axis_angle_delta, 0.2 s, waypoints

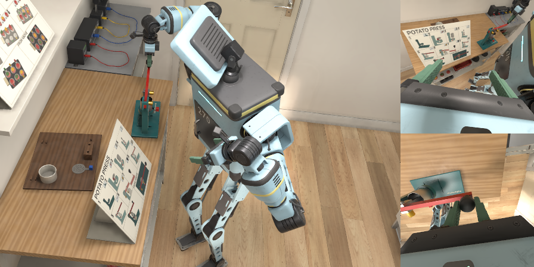R 106 -530 244, 1 0 -100, -49 -87 0, 33. L 308 255 444, 16 -76 -62, -97 -25 5, 110. Base. Camera 974 1062 1533, -44 -57 -70, -84 54 10

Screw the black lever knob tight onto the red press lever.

right position: 0.0 0.0 -0.1; rotation: -0.01 0.01 -1.00 25.9; gripper: 2.8
left position: 0.0 0.0 0.0
